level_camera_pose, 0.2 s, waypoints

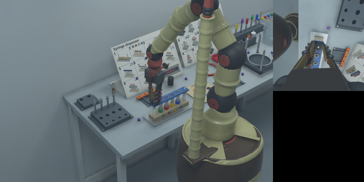R 82 1320 1721, 1 100 0, -74 1 67, 25. Base. Camera 1460, 0 59 81, 100 1 0
R520830680501600500426501567025 B500500500

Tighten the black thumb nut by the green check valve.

R520830680501600500465500594000
